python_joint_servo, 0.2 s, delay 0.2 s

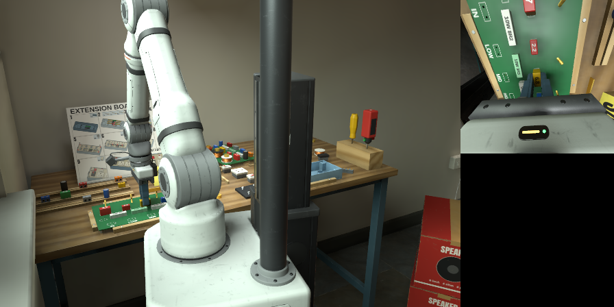R joints 74 27 131 0 23 -86, 165 -374 34, 0 0 -100, 22 -98 -1, 14. Torso joints 493. Base. Camera 142 766 544, -21 -93 -31, -97 23 -2
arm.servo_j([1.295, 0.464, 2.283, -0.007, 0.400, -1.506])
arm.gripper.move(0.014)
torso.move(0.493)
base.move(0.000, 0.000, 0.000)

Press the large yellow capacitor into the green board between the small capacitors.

arm.gripper.move(0.029)
